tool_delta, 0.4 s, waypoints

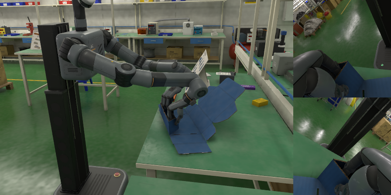R 128 572 1150, -3 100 0, -92 -3 39, 0, tips 18 40 122, 24 56 126, 6 51 122, -13 46 120. L 109 571 1346, -4 100 -2, 81 4 58, 0, tips 18 -44 121, 25 -62 124, 6 -54 123, -13 -54 121. Base. Camera 1413, -1 35 94, 100 2 0

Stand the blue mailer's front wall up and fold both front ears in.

R499503502500500489500t500519492i498478489m500496499r500500500 L499497501500501512500t499485493i499518493m500506496r500500500 B500500500
